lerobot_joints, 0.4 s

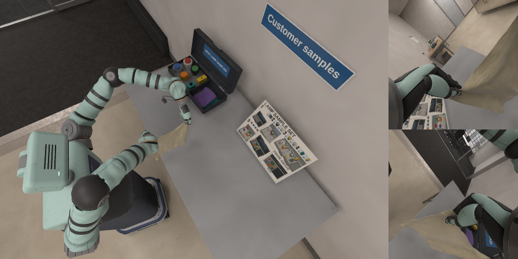R joints 156 21 -135 105 38 33 67, 357 113 317, 14 2 -99, -17 99 0, 0, tips 13 35 105, 14 44 105, 3 40 106. L joints 114 57 -114 73 -34 64 92, 561 150 317, 2 -10 -100, -16 98 -10, 0, tips 12 -33 105, 19 -39 104, 7 -41 106. Torso joints 294. Base. Camera 453 -311 1207, 13 41 -90, 94 -34 -2
{"right_j1.pos": 156.0, "right_j2.pos": 21.4, "right_j3.pos": -135.0, "right_j4.pos": 105.4, "right_j5.pos": 38.2, "right_j6.pos": 32.7, "right_j7.pos": 67.4, "right_grip.pos": 0, "right_thumb_x.pos": 12.6, "right_thumb_y.pos": 35.5, "right_thumb_z.pos": 104.9, "right_index_x.pos": 14.2, "right_index_y.pos": 43.6, "right_index_z.pos": 105.2, "right_middle_x.pos": 3.3, "right_middle_y.pos": 39.9, "right_middle_z.pos": 106.4, "left_j1.pos": 114.2, "left_j2.pos": 56.9, "left_j3.pos": -113.9, "left_j4.pos": 73.0, "left_j5.pos": -33.7, "left_j6.pos": 64.3, "left_j7.pos": 92.2, "left_grip.pos": 0, "left_thumb_x.pos": 11.6, "left_thumb_y.pos": -32.9, "left_thumb_z.pos": 105.4, "left_index_x.pos": 18.7, "left_index_y.pos": -38.9, "left_index_z.pos": 104.4, "left_middle_x.pos": 6.8, "left_middle_y.pos": -41.4, "left_middle_z.pos": 106.2, "t1.pos": 294.4, "forward.pos": 0.0, "left.pos": 0.0, "turn_left.pos": 0.0}

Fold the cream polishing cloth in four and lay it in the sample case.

{"right_j1.pos": 155.8, "right_j2.pos": 21.7, "right_j3.pos": -135.1, "right_j4.pos": 105.5, "right_j5.pos": 38.0, "right_j6.pos": 32.8, "right_j7.pos": 67.1, "right_grip.pos": 0, "right_thumb_x.pos": 14.9, "right_thumb_y.pos": 56.8, "right_thumb_z.pos": 95.5, "right_index_x.pos": 16.1, "right_index_y.pos": 30.7, "right_index_z.pos": 99.6, "right_middle_x.pos": 4.3, "right_middle_y.pos": 31.0, "right_middle_z.pos": 101.1, "left_j1.pos": 114.1, "left_j2.pos": 56.4, "left_j3.pos": -113.9, "left_j4.pos": 72.6, "left_j5.pos": -33.7, "left_j6.pos": 64.3, "left_j7.pos": 92.3, "left_grip.pos": 0, "left_thumb_x.pos": 15.1, "left_thumb_y.pos": -55.7, "left_thumb_z.pos": 96.0, "left_index_x.pos": 15.4, "left_index_y.pos": -26.1, "left_index_z.pos": 98.5, "left_middle_x.pos": 4.5, "left_middle_y.pos": -32.9, "left_middle_z.pos": 101.4, "t1.pos": 294.4, "forward.pos": -12.0, "left.pos": 17.5, "turn_left.pos": 0.4}
